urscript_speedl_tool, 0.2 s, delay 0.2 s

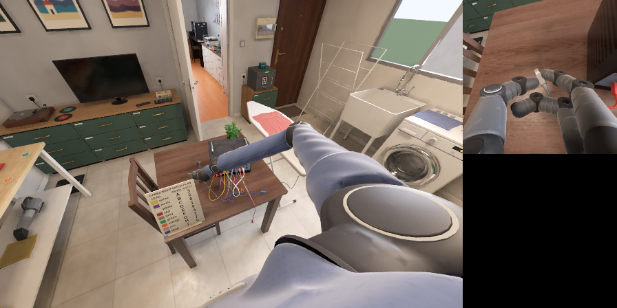R -247 889 721, -38 72 58, 92 23 33, 0, tips 0 -13 168, 15 11 176, -15 -25 119. Base. Camera 1738, 0 69 72, 100 0 0

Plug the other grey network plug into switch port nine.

speedl(in_tool([0.042, 0.038, -0.160, -0.09, -0.01, 0.30]), a=5)
rq_move(255)
set_thumb([0.000, 0.000, 0.000])
set_index([0.000, 0.000, 0.000])
set_middle([0.000, 0.000, 0.000])
set_base([0.000, 0.000, 0.00])
